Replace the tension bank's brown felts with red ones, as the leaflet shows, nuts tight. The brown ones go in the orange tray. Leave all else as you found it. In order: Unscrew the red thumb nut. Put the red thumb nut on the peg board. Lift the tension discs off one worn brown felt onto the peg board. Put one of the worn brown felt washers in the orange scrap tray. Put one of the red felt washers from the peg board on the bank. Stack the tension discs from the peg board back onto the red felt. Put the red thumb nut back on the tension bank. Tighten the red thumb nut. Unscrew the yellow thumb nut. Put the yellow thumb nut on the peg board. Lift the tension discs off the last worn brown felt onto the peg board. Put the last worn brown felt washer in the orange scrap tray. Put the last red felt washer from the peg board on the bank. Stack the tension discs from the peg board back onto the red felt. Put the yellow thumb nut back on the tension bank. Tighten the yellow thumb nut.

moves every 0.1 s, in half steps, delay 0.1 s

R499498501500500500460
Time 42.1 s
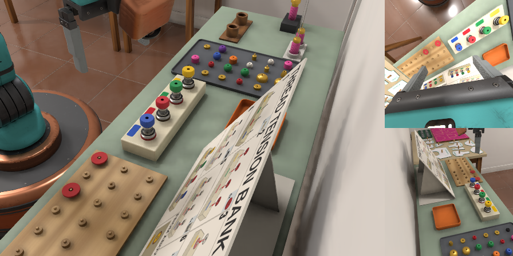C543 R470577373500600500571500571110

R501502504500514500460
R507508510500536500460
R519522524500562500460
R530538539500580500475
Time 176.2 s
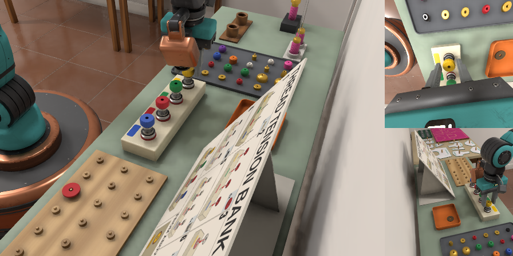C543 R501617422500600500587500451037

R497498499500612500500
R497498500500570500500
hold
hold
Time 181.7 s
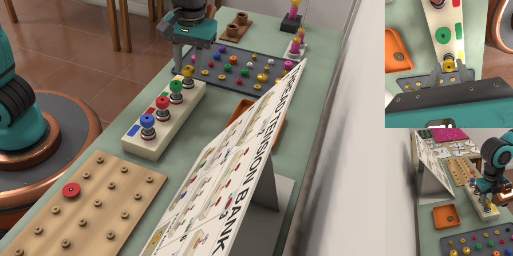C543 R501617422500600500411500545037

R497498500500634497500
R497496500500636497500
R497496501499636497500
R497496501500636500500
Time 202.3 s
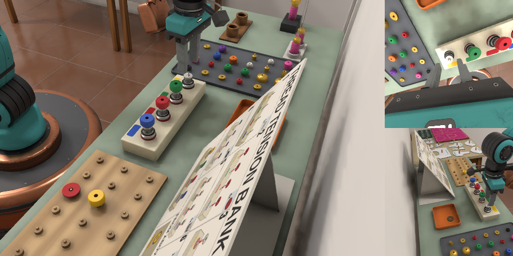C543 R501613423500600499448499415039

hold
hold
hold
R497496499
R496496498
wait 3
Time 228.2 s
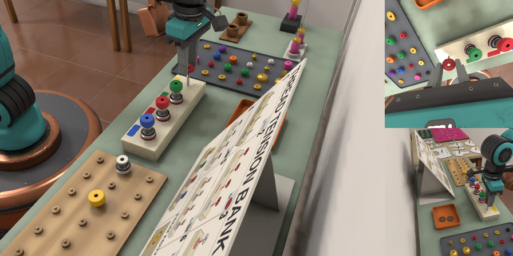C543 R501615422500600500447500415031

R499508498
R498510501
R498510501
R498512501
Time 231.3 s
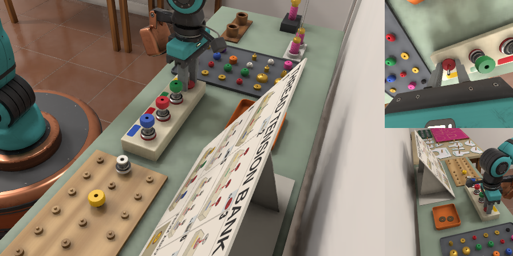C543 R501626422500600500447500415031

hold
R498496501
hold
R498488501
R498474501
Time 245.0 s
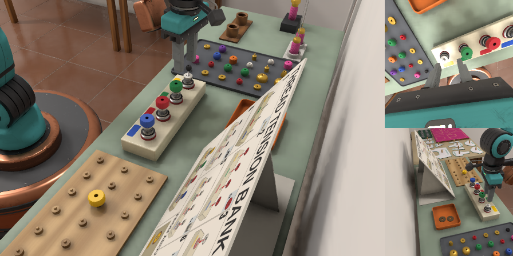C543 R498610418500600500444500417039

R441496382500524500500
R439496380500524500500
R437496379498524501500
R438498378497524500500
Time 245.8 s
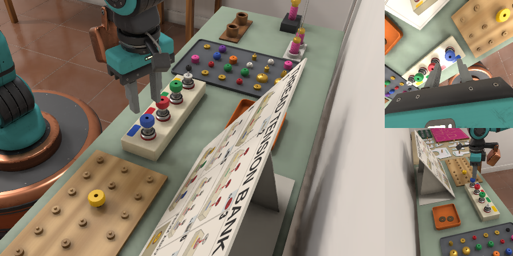C543 R479609378501600501423501436039

R440524382499524502500
R440532382497524500500
R444536387497524501500
R449538400497520501500
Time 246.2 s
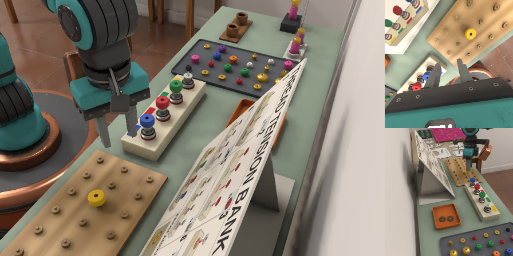C543 R469612358500600501415501447039

R459540419500516500500
R472540446500512500500
R482536469
R493526488
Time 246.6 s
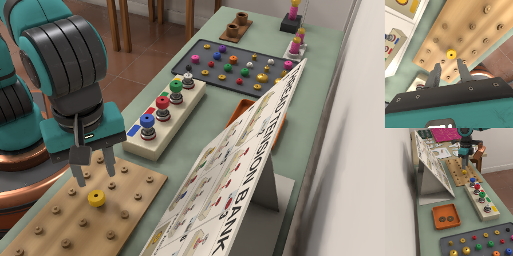C543 R462619343501600501410501456039

R495516496
hold
R499500502
hold
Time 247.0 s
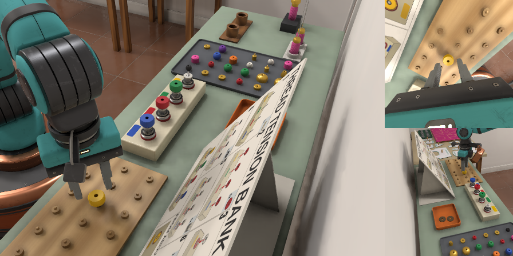C543 R461623341500600501409501458039

hold
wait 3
R501498503
hold
hold
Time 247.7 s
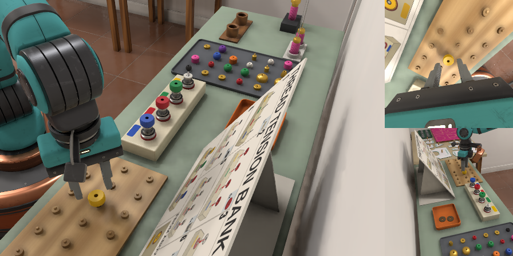C543 R461623341500600500409500458039

hold
R499510502
R499522502
R501532503
R501532503
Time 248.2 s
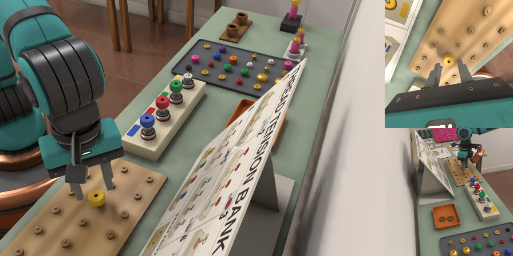C543 R461626341500600500409500458039

R499524502
R499514502
R499506502
hold
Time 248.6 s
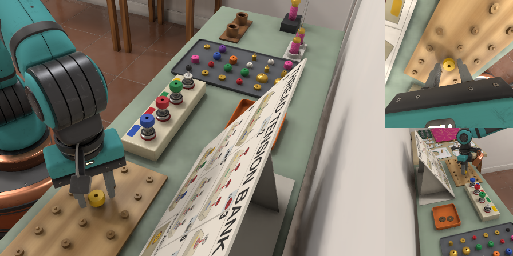C543 R461630341500600500409500458039

hold
R499498502499500502483
hold
hold
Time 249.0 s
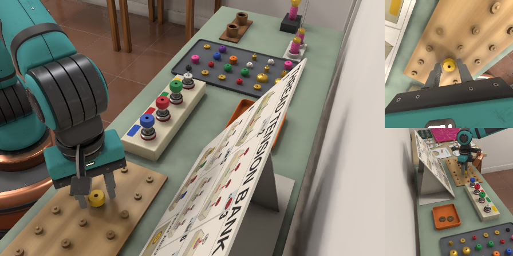C543 R461630341500600500409500458031

hold
hold
R500498500500500500492
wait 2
R499498502
R499496502
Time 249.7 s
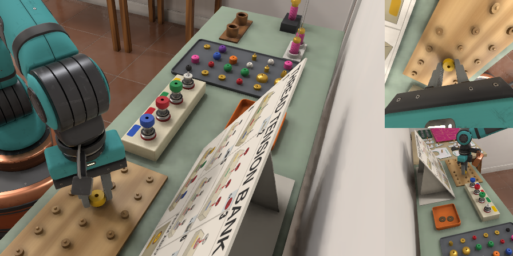C543 R461630341499600500409500458028

R499486502
R500474504
R505456513499498497500
R511446527499494497500
R524440551500490500500
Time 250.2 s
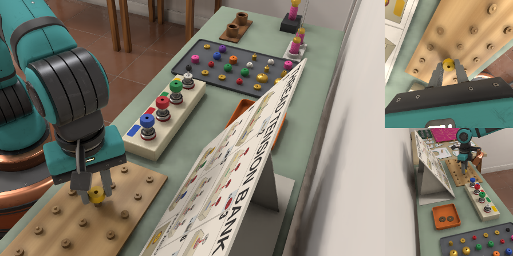C543 R462626342500600500410500457028

R534442576500484500500
R545444597500482500500
R551444609500478500500
R555448614500476500500
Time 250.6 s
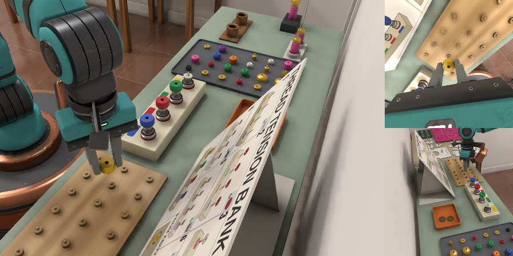C543 R467618352500600500413500451028

R558456617502476501500
R557470621503476499500
R559482623501476498500
R558492625501474498500
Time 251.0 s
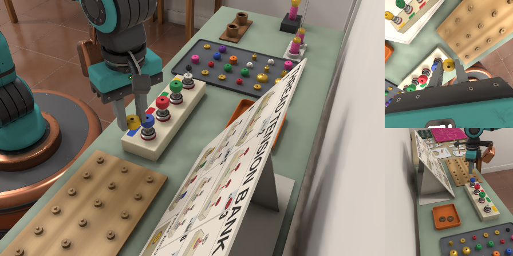C543 R476610372499600499421499439028

R559496626501474498500
R558498624503474500500
R559498623503474500500
R559498624501474499500
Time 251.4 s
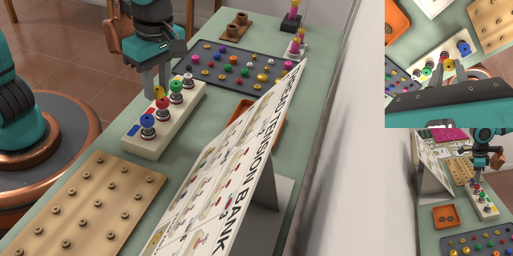C543 R488609395500600499432499427028

R558498622501474499500
R552502610502478499500
R543508593502480499500
R529518565502486499500
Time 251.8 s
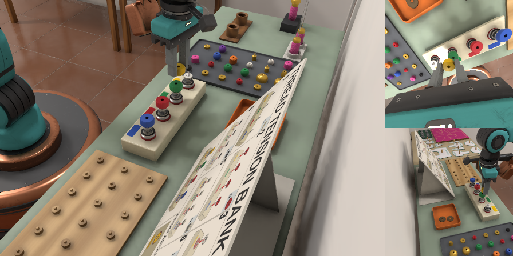C543 R496609413500600499442499419028

R518524541
R507524519
R503516508
R499508503
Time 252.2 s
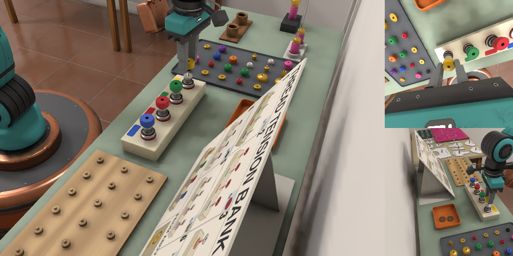C543 R501613422500600500447500415028

hold
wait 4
R497496499
R496496498
hold
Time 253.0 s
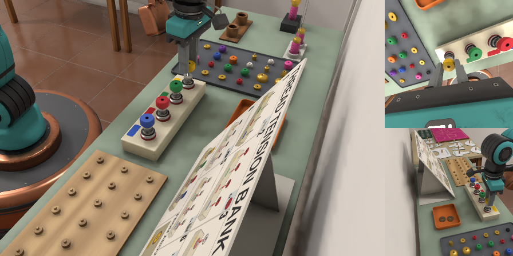C543 R501614422500600500447500415028

hold
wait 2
R496500500
R496504500
R496508500500498500500
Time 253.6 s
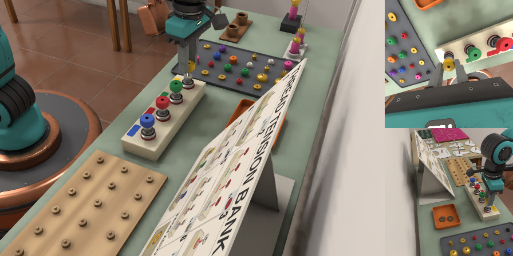C543 R501614422500600500447500415028

R498510501
R498510501
R498510501
R497506499
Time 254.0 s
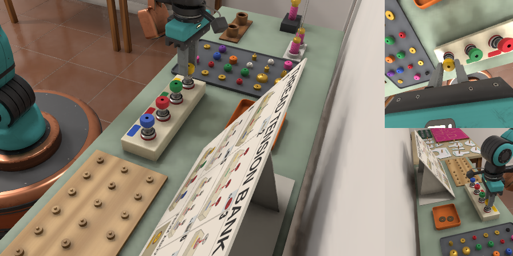C543 R501616422500600500448500415028

hold
hold
R497500499500544500500
R497500499500590500500
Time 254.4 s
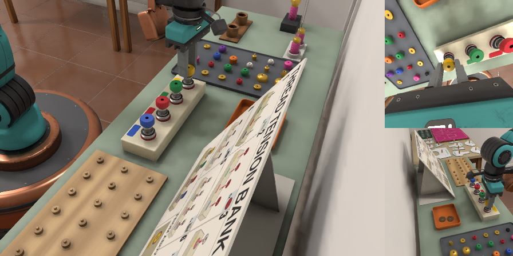C543 R501617422500600500447500415028

R497500499500626500500
R497500500500634500500
R498500499500636500500
R496500498500636500500
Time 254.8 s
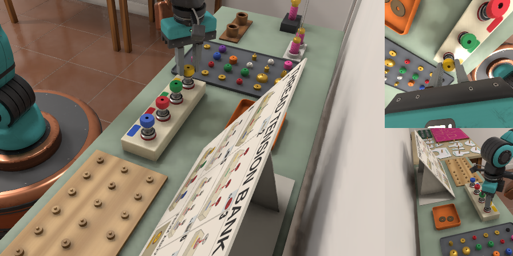C543 R501617422500600500406500467028

R496500499500636500500
R496500498500636500500
R496500499500636502500
R495500498501638502500
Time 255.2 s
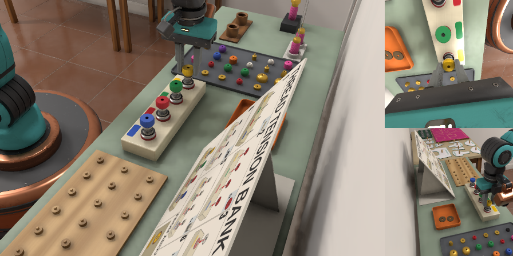C543 R501617422501600500410500544028

R494500499500638500500
R496500498499636501500
R494500498499636502500
R494500499499636502500
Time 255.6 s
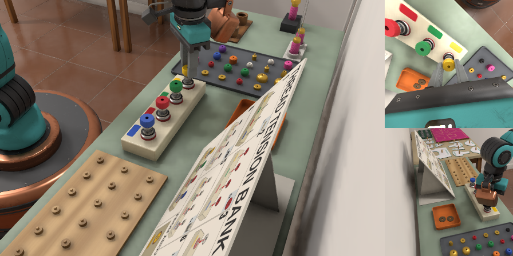C543 R501617422500600500479500598028

R494500499500638500500
R494500500500636500500
R494500499500636502500
R494500500501636502500
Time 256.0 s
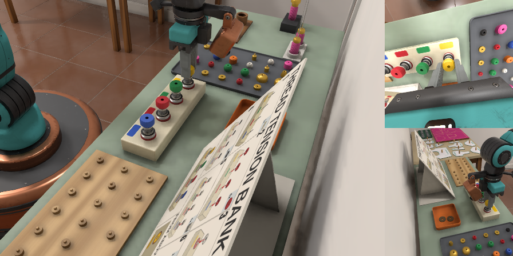C543 R501617422501600500547500589028

R494500502501636502500
R494500500500636500500
R494500501500636500500
R495500502500636500500
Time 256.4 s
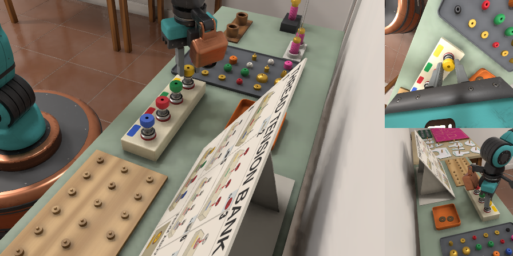C543 R501617422500600500596500529028

R496500501500638500500
R496500502500638500500
R496500501500636500500
R496500502500628500500
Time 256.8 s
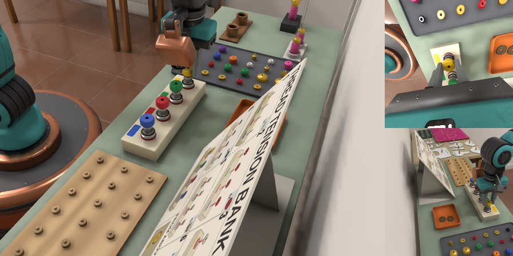C543 R501617422500600500587500451028

R497500502500592500500
R496500501500550500500
hold
hold
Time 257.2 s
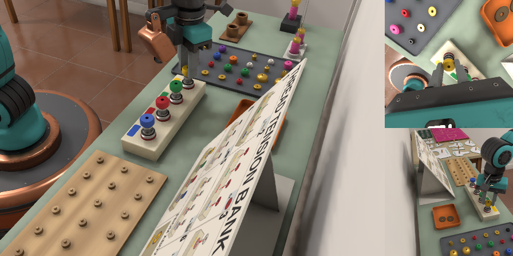C543 R501617422500600500554500416028

hold
R497498501
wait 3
R497498501500500500515
R497498501500500500509
R497498501500498500500
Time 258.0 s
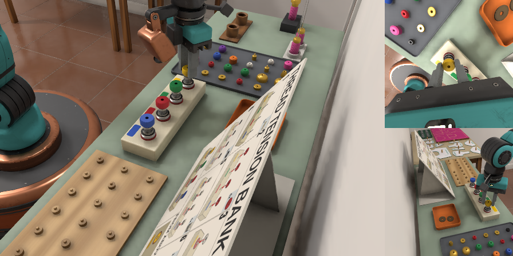C543 R501617422500600500553500415038

R497498501500464500500
R497498501500422500500
R497498501500384500500
R497496500500370500500
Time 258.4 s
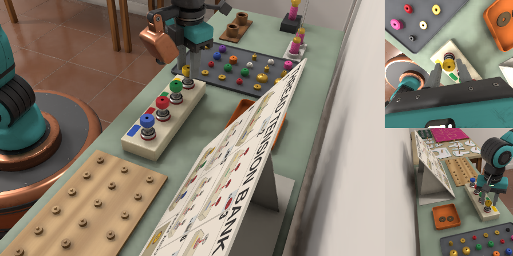C543 R501617422500600500567500425037

R498496501502366499500
R498496501502364499500
R498496501500364500500
R498496500500364500500
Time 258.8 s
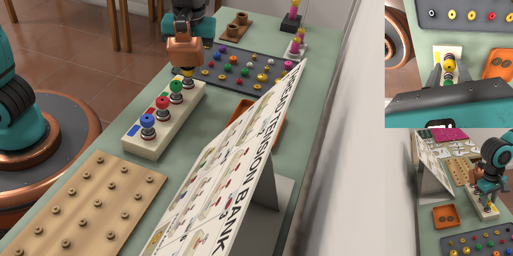C543 R501617422500600500600500493037

R498496500500366500500
R498496499501366498500
R498498499501366498500
R497496500501364499500
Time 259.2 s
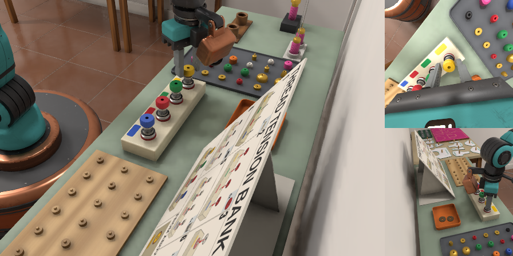C543 R501617422500600500568500574037

R497498500500364500500
R497498499500364500500
R498498500500366500500
R498496500502366500500
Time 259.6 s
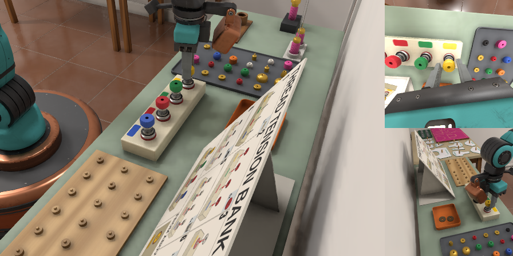C543 R501617422500600500504500600037

R498496500502366500500
R496496499500364500500
R497498501500364500500
R497498500500364500500
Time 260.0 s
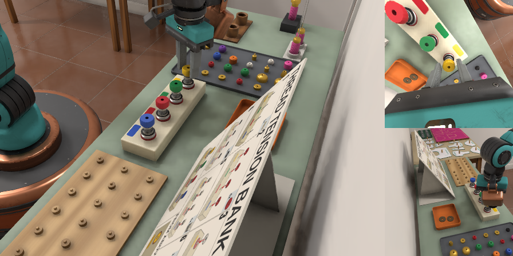C543 R501617422500600500432500573037

R498498501502366499500
R497498499502366499500
R498496500500366500500
R498498500500366500500
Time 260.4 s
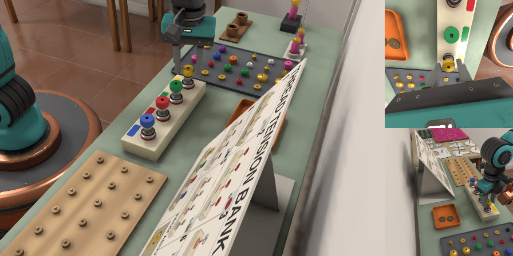C543 R501617422500600500400500502037

R498498500500364500500
R497498501500368500500
R497496501500400500500
R497496500500444500500
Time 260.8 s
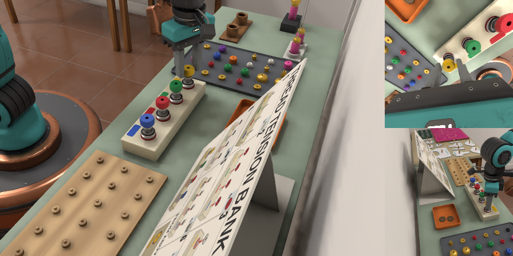C543 R501617422500600500428500430037

hold
R497498499500496500485
hold
hold
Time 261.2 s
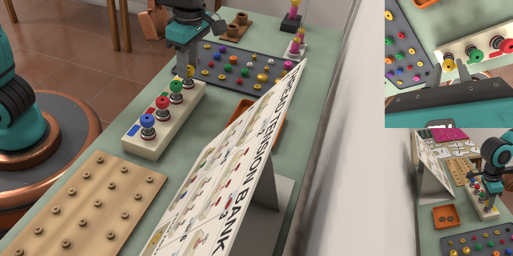C543 R501617422500600500448500415028

hold
R497498499500504500500
R497498499500536500493
R497498499498580501504
R497498499498616501500
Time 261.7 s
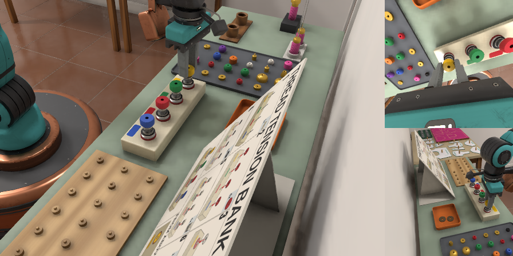C543 R501617422500600500444500417028

R497498500500632500500
R497498500500634500500
R496498500500636500500
R496498499500634500500
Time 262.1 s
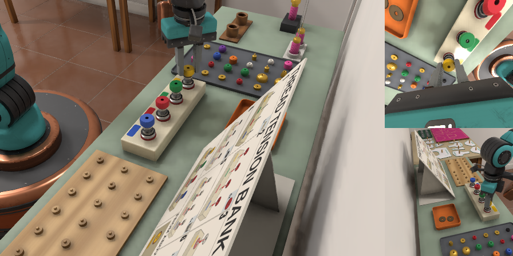C543 R501617422500600500403500474028

R496498500500636500500
R496498499500634500500
R496498499500636500500
R496498500500634500500
